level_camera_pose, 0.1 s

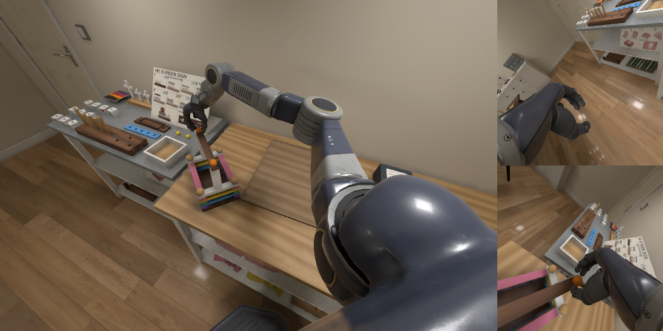R -190 412 589, 0 100 0, -92 0 40, 28, tips 15 25 124, 23 68 125, 7 68 126, -10 41 65, -22 40 59. L -537 405 -21, 0 100 0, 70 0 -72, 32, tips 15 -23 124, 23 -70 125, 7 -70 125, -10 -40 66, -22 -39 59. Base. Head -34 46. Camera 656, 0 72 69, 100 0 0
R452603397500600500408500540028t500500500i500500500m500500500r500500500l500500500 L366601245500600500570500428032t500500500i500500500m500500500r500500500l500500500 B500500500 E500500

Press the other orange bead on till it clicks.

R453600397500600500408500540028r500500501 Ll501500499
